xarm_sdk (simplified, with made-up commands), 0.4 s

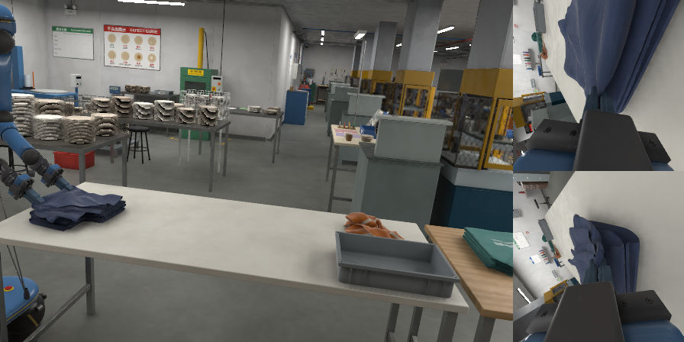R 486 -77 78, 82 2 -58, -58 -2 -82, 7. L 482 113 77, 82 1 -58, -58 -1 -82, 8. Base. Camera 1636 -1438 687, -18 95 -25, 98 21 8
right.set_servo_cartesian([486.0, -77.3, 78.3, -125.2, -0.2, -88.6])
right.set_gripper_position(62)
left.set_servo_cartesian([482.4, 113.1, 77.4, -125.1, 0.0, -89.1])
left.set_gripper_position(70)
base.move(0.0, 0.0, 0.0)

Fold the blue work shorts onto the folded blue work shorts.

right.set_servo_cartesian([482.1, -75.2, 74.1, -125.3, -0.2, -88.6])
right.set_gripper_position(57)
left.set_servo_cartesian([477.6, 116.0, 73.7, -125.1, 0.1, -89.0])
left.set_gripper_position(44)
base.move(0.0, -0.1, 0.0)
